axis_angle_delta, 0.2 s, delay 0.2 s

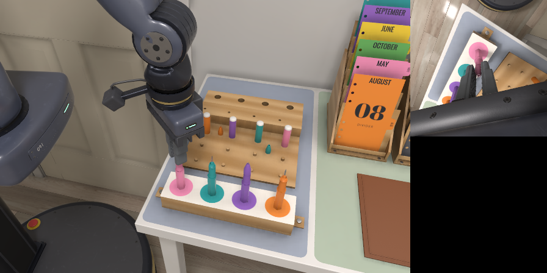R 442 -46 123, 0 0 -100, -60 80 0, 12. Base. Camera 535 -436 537, -8 72 -69, 100 10 -2

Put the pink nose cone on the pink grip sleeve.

position: 0.0 0.0 0.0; rotation: 0.00 0.00 -1.00 27.7; gripper: 0.9
base: 0.0 0.0 0.0
